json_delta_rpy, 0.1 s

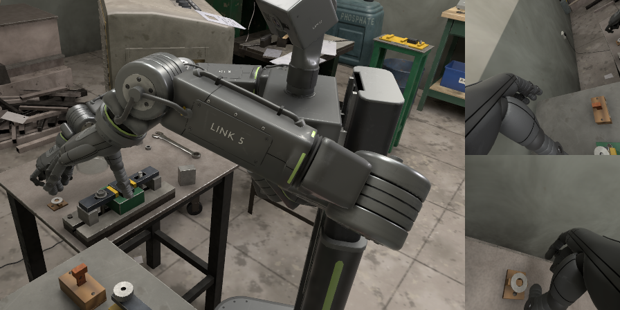R 667 37 847, 0 0 -100, 82 57 0, 25, tips 13 13 91, 13 66 91, 5 37 63, -9 33 55, -18 32 50. L 332 424 1181, 0 0 -100, -100 0 0, 81, tips 13 10 103, 18 -89 104, 3 -90 105, -11 -90 102, -24 -88 86. Base. Camera 83 873 1548, 10 -85 -52, -98 -17 8

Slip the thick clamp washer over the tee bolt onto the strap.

{"right": {"position": {"x": -0.2, "y": -0.1, "z": -3.9}, "grip": 0.32}}
